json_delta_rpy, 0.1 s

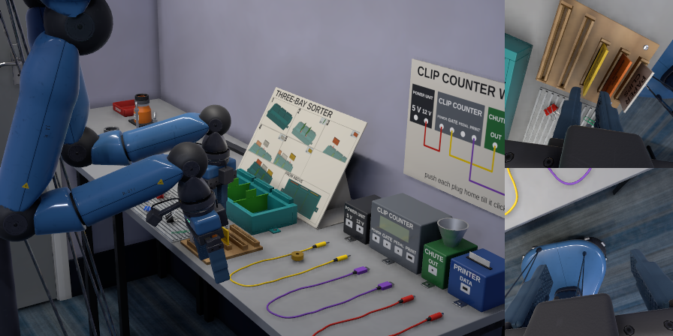R 303 -236 138, 21 0 -98, 0 -100 0, 94. L 424 118 95, 0 0 -100, -90 -43 0, 20. Base. Camera -109 -1547 851, 33 88 -35, 94 -35 0

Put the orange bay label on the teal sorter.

{"left": {"position": {"x": -8.9, "y": -7.9, "z": -1.2}, "rotation": {"roll": 0.0, "pitch": 0.0, "yaw": -4.9}}}
